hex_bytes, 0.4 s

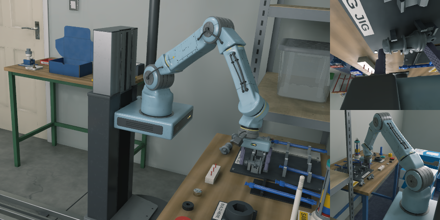R 311 536 1116, -7 99 -15, 93 1 -37, 72. Base. Camera 566, 2 31 95, 100 -7 0

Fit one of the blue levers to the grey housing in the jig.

7FE7E07F8800800800000800800800
